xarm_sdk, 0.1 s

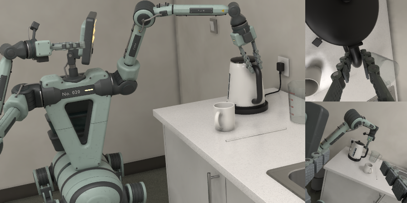R 350 -9 372, -18 98 -6, 98 18 11, 114. L 406 666 202, 3 33 -94, 9 94 33, 24. Camera 2044 -277 642, -92 28 -28, 32 94 -8
right.set_servo_cartesian([349.8, -9.5, 371.9, 120.3, -82.7, 160.1])
right.set_gripper_position(834)
left.set_servo_cartesian([405.8, 665.7, 202.2, 160.8, -0.1, 174.8])
left.set_gripper_position(174)

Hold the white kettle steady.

right.set_servo_cartesian([348.6, 39.2, 349.0, 119.3, -83.6, 160.7])
right.set_gripper_position(563)
left.set_servo_cartesian([403.4, 651.8, 202.2, 160.9, -0.1, 166.8])
left.set_gripper_position(0)
